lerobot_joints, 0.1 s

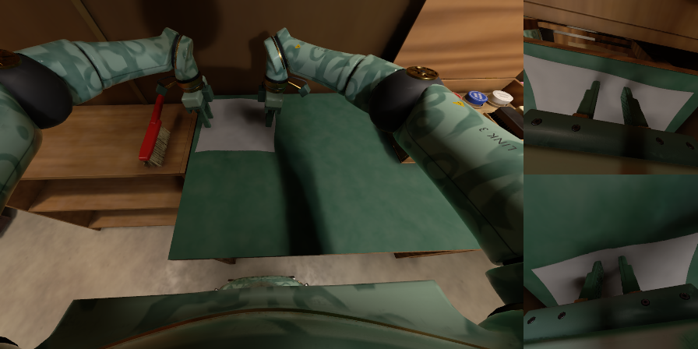R joints 98 4 -91 45 -118 96 -75, 663 -48 774, -1 10 -99, -100 6 1, 25. L joints 107 16 -111 51 -95 86 -88, 673 158 775, -2 -10 -100, 100 -6 -1, 34. Torso joints 184. Base. Head -3 60. Camera 205 -3 1198, 50 -2 -87, -5 -100 0
{"right_j1.pos": 98.2, "right_j2.pos": 4.1, "right_j3.pos": -91.1, "right_j4.pos": 44.7, "right_j5.pos": -118.5, "right_j6.pos": 95.6, "right_j7.pos": -75.0, "right_grip.pos": 23, "left_j1.pos": 106.6, "left_j2.pos": 16.3, "left_j3.pos": -111.2, "left_j4.pos": 50.6, "left_j5.pos": -95.3, "left_j6.pos": 85.9, "left_j7.pos": -87.8, "left_grip.pos": 31, "t1.pos": 184.1, "forward.pos": 0.0, "left.pos": 0.0, "turn_left.pos": 0.0, "pan.pos": -2.7, "tilt.pos": 60.1}

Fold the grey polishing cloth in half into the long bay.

{"right_j1.pos": 97.8, "right_j2.pos": 4.1, "right_j3.pos": -90.8, "right_j4.pos": 44.3, "right_j5.pos": -118.0, "right_j6.pos": 95.4, "right_j7.pos": -75.4, "right_grip.pos": 31, "left_j1.pos": 106.1, "left_j2.pos": 15.8, "left_j3.pos": -111.2, "left_j4.pos": 49.6, "left_j5.pos": -95.0, "left_j6.pos": 86.1, "left_j7.pos": -88.5, "left_grip.pos": 31, "t1.pos": 183.3, "forward.pos": 0.0, "left.pos": 0.1, "turn_left.pos": 0.0, "pan.pos": -2.7, "tilt.pos": 60.0}
